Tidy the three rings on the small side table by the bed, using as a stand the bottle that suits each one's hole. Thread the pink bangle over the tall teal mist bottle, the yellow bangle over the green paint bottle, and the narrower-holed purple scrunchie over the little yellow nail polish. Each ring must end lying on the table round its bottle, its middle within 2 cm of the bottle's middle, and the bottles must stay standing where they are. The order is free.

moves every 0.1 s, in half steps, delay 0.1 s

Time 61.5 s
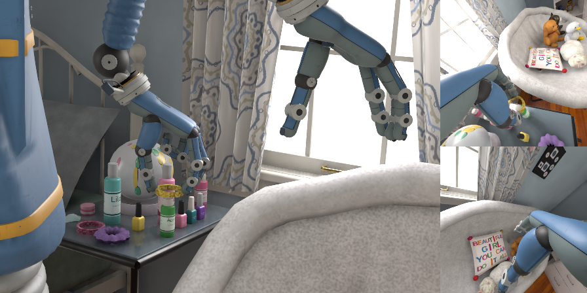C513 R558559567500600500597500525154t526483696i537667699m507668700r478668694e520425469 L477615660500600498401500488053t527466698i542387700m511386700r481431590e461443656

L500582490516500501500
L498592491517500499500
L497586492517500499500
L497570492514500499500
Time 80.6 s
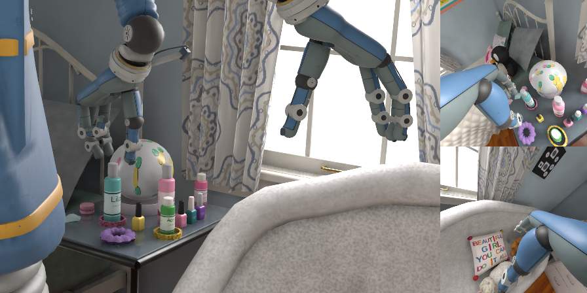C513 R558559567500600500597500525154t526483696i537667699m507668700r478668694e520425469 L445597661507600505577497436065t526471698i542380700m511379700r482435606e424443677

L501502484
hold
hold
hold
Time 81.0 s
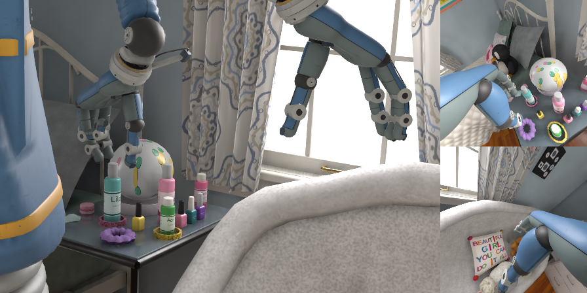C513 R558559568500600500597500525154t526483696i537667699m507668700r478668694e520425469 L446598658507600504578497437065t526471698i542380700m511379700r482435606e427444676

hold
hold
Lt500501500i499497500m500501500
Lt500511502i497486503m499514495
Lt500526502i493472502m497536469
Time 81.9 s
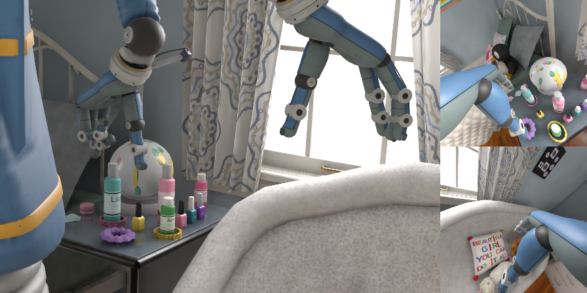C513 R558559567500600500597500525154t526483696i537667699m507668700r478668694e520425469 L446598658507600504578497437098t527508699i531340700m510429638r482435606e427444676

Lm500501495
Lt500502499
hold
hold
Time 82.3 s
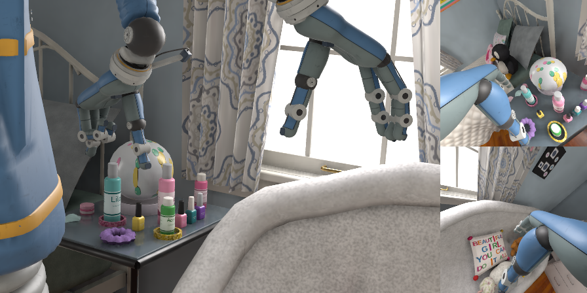C513 R558559567500600500597500525154t526483696i537667699m507668700r478668694e520425469 L446598658507600504578497437109t526517696i527333697m510430620r482435606e427444676

hold
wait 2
L499500496t500487502i500514502
L498506494500498500500t500481502i500520502
L498516491t500483501i500517501
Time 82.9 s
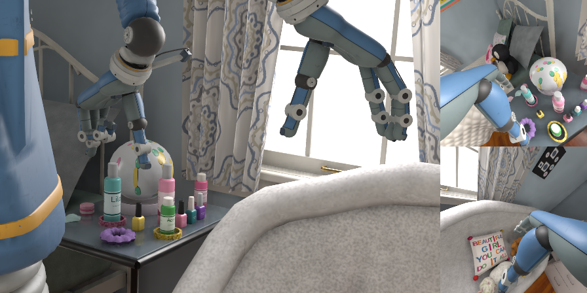C513 R558559567500600500597500525154t526483696i537667699m507668700r478668694e520425469 L446598658507600504578497437104t526514697i527337698m510430619r482435606e427444676

L500522490t500488500i500513500
L502532486502496499500t500487500i500513500
L502538483t500485500i500513500
L501542482502496499500t500496500i500502500
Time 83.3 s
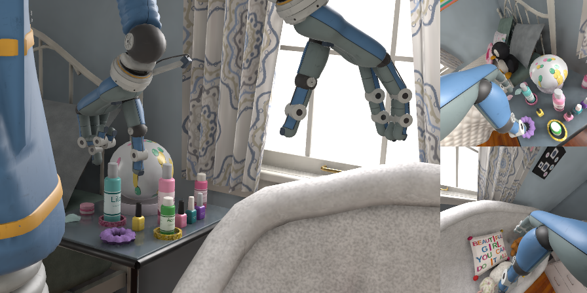C513 R558559567500600500597500525154t526483696i537667699m507668700r478668694e520425469 L446602656507600504578497438071t526493698i527360699m510430619r482435606e431447676

L504542482500496497500t500494500i500505500m501500496r500500496
L501542482500496497500t500497500i500503500m501500500r500500501
L501542482500496497500m500500501r500500501
L501544482500496497500i500502500
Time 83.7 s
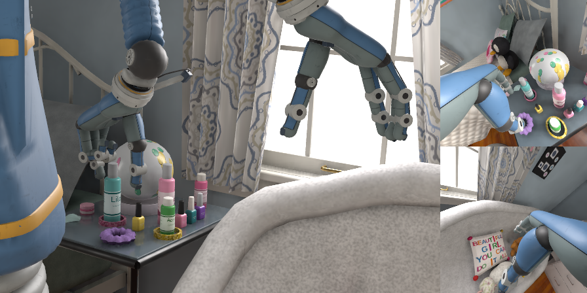C513 R558559567500600500597500525154t526483696i537667699m507668700r478668694e520425469 L447610654508600506580497440058t526483698i527368699m511430617r482435604e438454674

L504544482500496497500t500496500i500506500m500500498r500500497e527548492
L503544480499496498500t500499500i500502500m500499500r500501500e526548491
L501542482499496498500i500498500m500500501r500500501
L501542482499496498500r500500502
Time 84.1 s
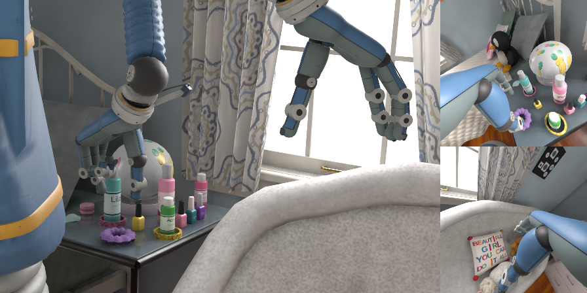C513 R558559567500600500597500525154t526483696i537667699m507668700r478668694e520425469 L448618651508599507582497442053t527480698i527373700m511430618r482435605e444462672

L502542483500496497500m500500501
L502542483502496499500
L502540483502496499500
L501534484500496497500
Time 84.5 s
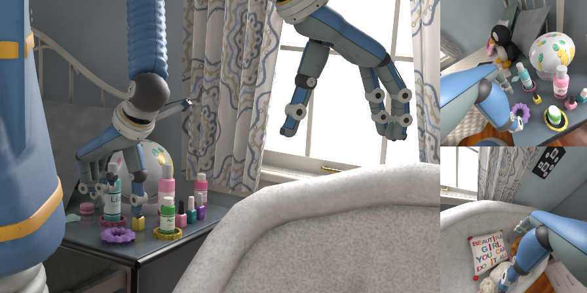C513 R558559567500600500597500525154t526483696i537667699m507668700r478668694e520425469 L448626648509599508583497444056t527481698i527369699m511430620r482435606e449468669

L500526487
L500518490499498498500
L500510493
hold
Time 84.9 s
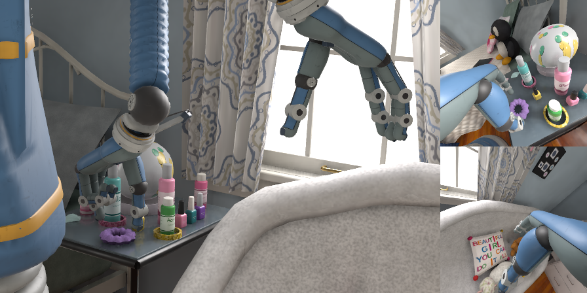C513 R558559567500600500597500525154t526483696i537667699m507668700r478668694e520425469 L449632647509599508584497446056t527481698i527369699m511430620r482435606e453474667

hold
hold
L497504500
L498514501
L498528501
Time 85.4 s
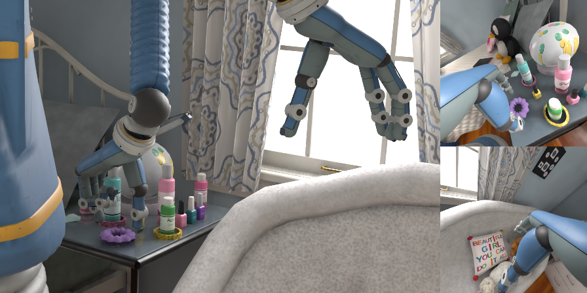C513 R558559567500600500597500525154t526483696i537667699m507668700r478668694e520425469 L449633646509599508584497446056t527481698i527369699m511430620r482435606e453474667

L500534500502500499500
L499528498
L498518497
hold
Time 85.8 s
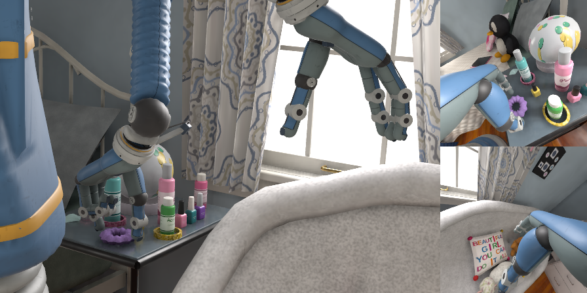C513 R558559567500600500597500525154t526483696i537667699m507668700r478668694e520425469 L449638647509599508584497446056t527481698i527369699m511430620r482435606e455479665

hold
hold
Lt500496500i500504500
Lt500495500i500505500
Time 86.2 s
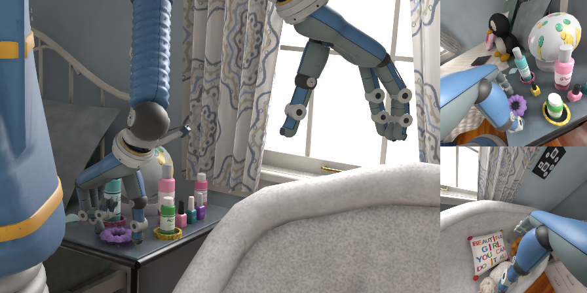C513 R558559567500600500597500525154t526483696i537667699m507668700r478668694e520425469 L449640646510599509584497446056t527481698i527369699m511430620r482435606e456480665

Lt500495500i500505500
Lt500496500i500505500
Lt500496500i500505500
Lt500496500
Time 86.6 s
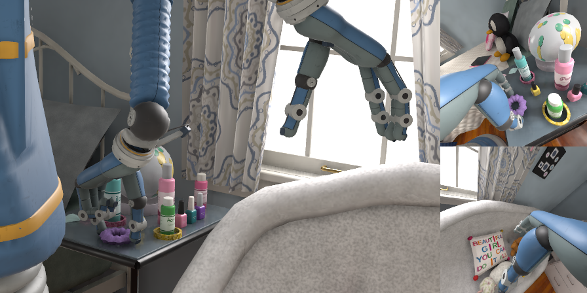C513 R558559567500600500597500525154t526483696i537667699m507668700r478668694e520425469 L449640646510599508584496446046t527475698i527376700m511430620r482435606e455480665

Lt500498500m500500499r500500499
Lt500498500i500502500m500500495r500500496
Lt500497500i500504500m500501495r500500495
Lt500496500i500505500m500501495r500500495
Lm500500496r500499496
